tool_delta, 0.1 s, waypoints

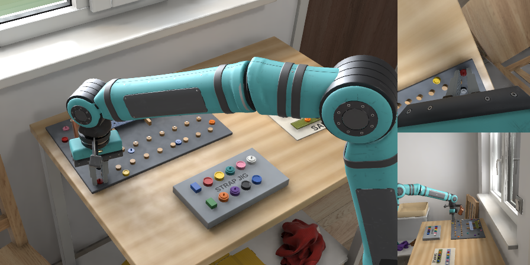R -197 901 897, 0 100 0, -92 0 -38, 15. Base. Camera 923, 3 64 77, 100 -4 0

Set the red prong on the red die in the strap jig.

R501498476500501499486 B500500500
